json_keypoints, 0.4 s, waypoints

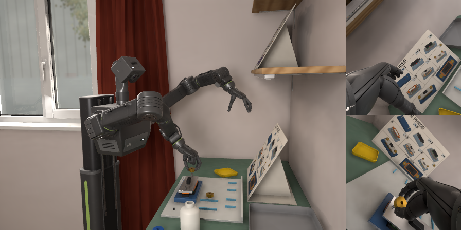R 402 33 97, 2 0 -100, 97 25 2, 24, tips 13 22 104, 21 58 105, 5 60 105, -8 36 47, -18 35 42. L 559 270 344, 0 0 -100, -100 0 0, 81, tips 13 10 103, 18 -89 104, 3 -90 105, -11 -90 102, -24 -88 86. Base. Camera 939 -1207 527, -45 88 -13, 89 45 -2
{"right": {"points": [399.2, 33.4, 216.6, 380.4, 27.8, 96.2, 423.0, 38.9, 97.1], "thumb": [12.8, 22.5, 104.5], "index": [20.6, 58.0, 105.4], "middle": [5.1, 60.2, 104.6], "ring": [-8.2, 36.2, 47.0], "little": [-18.4, 35.4, 42.4]}, "left": {"points": [559.1, 270.3, 463.6, 508.5, 270.2, 343.7, 609.1, 270.2, 343.5], "thumb": [12.7, 10.4, 103.3], "index": [17.7, -89.1, 104.2], "middle": [3.3, -89.6, 105.2], "ring": [-10.5, -90.1, 102.1], "little": [-23.7, -87.9, 85.7]}, "base": [0.0, 0.0, 0.000]}

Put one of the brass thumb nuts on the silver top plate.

{"right": {"points": [399.3, 33.3, 211.7, 387.6, 29.5, 91.4, 415.9, 36.6, 92.0], "thumb": [14.0, 39.2, 99.6], "index": [18.7, 48.2, 103.0], "middle": [5.1, 53.4, 102.5], "ring": [-8.3, 36.1, 46.9], "little": [-18.1, 35.4, 42.3]}, "left": {"points": [559.0, 270.0, 463.7, 508.4, 270.1, 343.8, 608.9, 270.1, 343.5]}}
